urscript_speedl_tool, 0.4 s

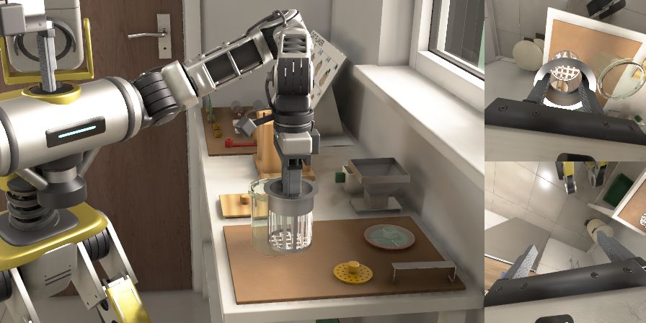R -306 221 808, 0 100 0, 70 0 72, 110. L 84 465 1020, 0 100 0, -10 0 100, 53. Base. Camera 1409, 0 37 93, 100 0 0

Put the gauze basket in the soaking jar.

speedl(in_tool([0.000, 0.000, 0.000, 0.00, 0.00, 0.00]), a=5) # right
rq_move(0) # right
speedl(in_tool([0.005, 0.070, -0.190, 0.00, 0.00, 0.00]), a=5) # left
rq_move(127) # left
set_base([0.001, 0.000, -0.001])
